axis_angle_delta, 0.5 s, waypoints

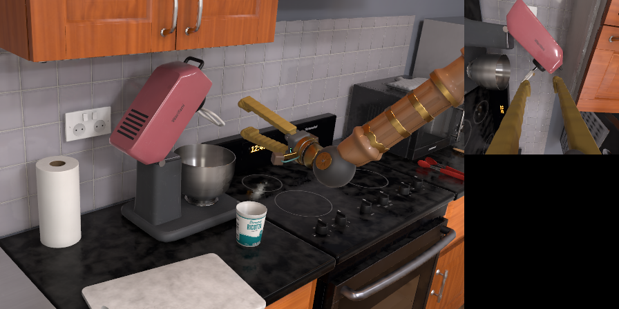R 755 204 384, 99 -12 6, -3 24 97, 68. Camera -183 1186 806, 66 -66 -36, -68 -73 8

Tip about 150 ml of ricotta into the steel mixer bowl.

position: -3.6 0.6 -9.0; rotation: 0.97 -0.10 -0.21 31.2; gripper: 9.8
